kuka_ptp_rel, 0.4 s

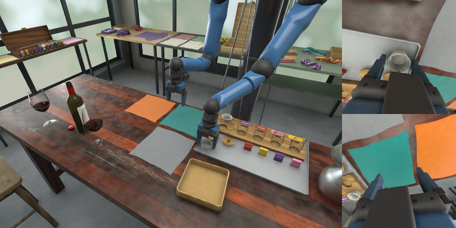R joints 5 3 105 0 -108 -5, 450 -250 125, 0 0 -100, 0 -100 0, 94. L joints -22 31 47 0 -79 28, 567 23 32, 0 0 -100, 11 -99 0, 71. Torso joints 781. Base. Camera 1229 299 724, -65 -49 -59, -60 80 -1

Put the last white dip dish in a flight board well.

L: PTP_REL {A1 0.04, A2 -0.13, A3 0.32, A4 0.00, A5 -0.18, A6 -0.04}
L: GRIP(63.6)
